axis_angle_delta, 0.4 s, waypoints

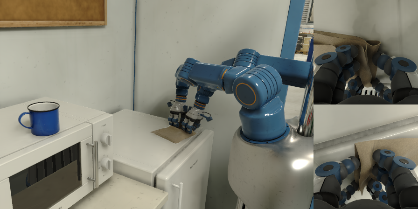R 512 169 876, 4 27 -96, -50 84 21, 20, tips 0 -22 115, 15 20 118, -15 22 118. L 589 210 876, -20 13 -97, 47 -86 -21, 21, tips 0 22 115, 15 -21 118, -15 -22 118. Camera -715 722 1426, 91 -27 -31, -27 -96 5

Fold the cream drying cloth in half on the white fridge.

right position: -0.4 0.7 -0.5; rotation: 0.81 0.58 0.02 1.9; gripper: 0.6; thumb: 0.0 0.5 0.1; index: 0.0 -1.1 0.2; middle: 0.0 -1.0 0.0
left position: -0.4 0.7 -0.4; rotation: 0.74 0.67 -0.01 1.4; gripper: 0.7; thumb: 0.0 -0.5 0.1; index: 0.0 1.0 0.1; middle: 0.0 0.8 0.0
